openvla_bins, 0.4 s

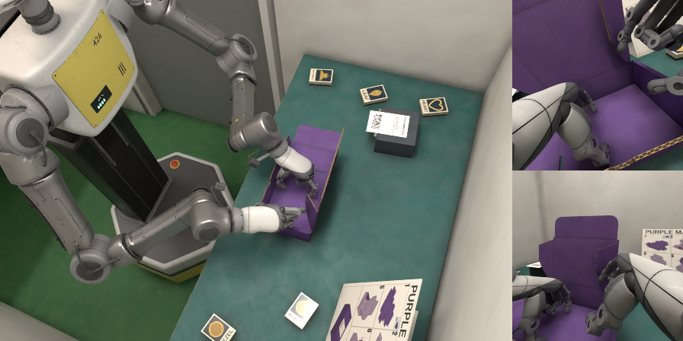R 87 98 1170, 58 -10 81, 81 7 -58, 44, tips 12 10 130, 16 93 131, 7 47 80, -11 43 71. L 120 62 1291, 5 68 73, -94 -21 25, 43, tips 12 -11 129, 16 -91 132, 7 -47 80, -11 -43 71. Base. Camera 1188, -13 -47 -87

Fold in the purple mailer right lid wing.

81 130 128 147 98 139 107 128 128 128 128 126 128 128 128 128 128 128 128 128 128 128 128 128 128 119 128 128 129 128 128 128 128 128 128 128 128 128 128 128 128
